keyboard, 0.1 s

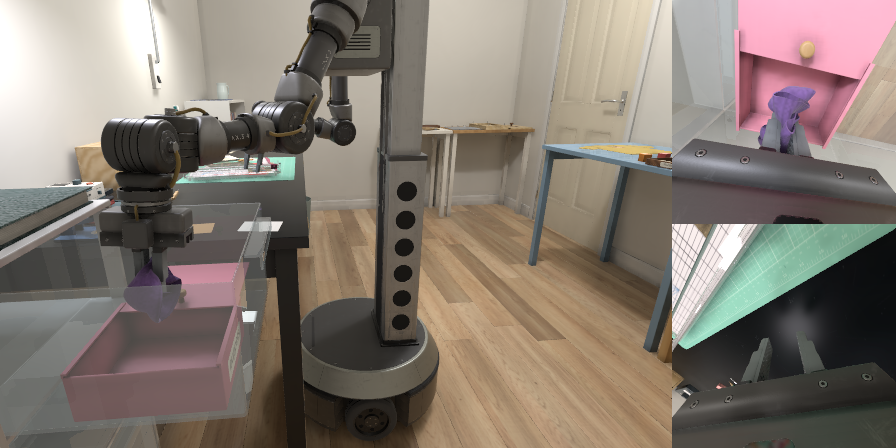R -316 250 1423, -24 97 -2, 95 24 -20, 36. L -272 268 504, -5 99 -9, 100 6 7, 10. Base. Camera 1074, 0 32 95, 100 1 0

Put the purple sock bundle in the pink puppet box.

L> d3 f12 s3 x4
